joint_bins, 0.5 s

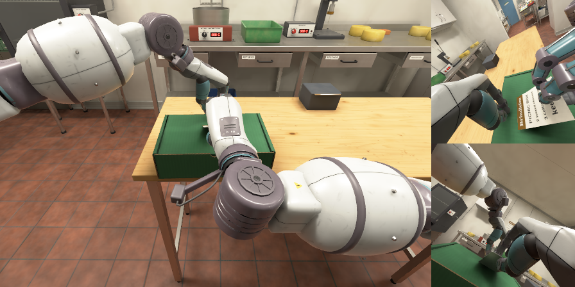R joints 101 38 -78 138 -19 -93 77, 692 -6 147, 83 5 -56, 56 4 83, 14, tips 22 41 153, 30 75 154, 6 75 154. L joints 123 36 -78 93 90 -63 -4, 817 9 104, 1 -1 -100, -50 87 -1, 0, tips 19 -54 150, 32 -62 154, 5 -63 153. Torso joints 290. Base. Head 0 37. Camera 262 0 413, 80 0 -60, 0 -100 0

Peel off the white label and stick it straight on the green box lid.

145 179 152 131 202 199 125 31 128 128 128 128 128 128 128 128 128 128 128 128 128 128 128 128 0 128 130 129 128 127 129 128 127 129 128 128 128 128 128 128
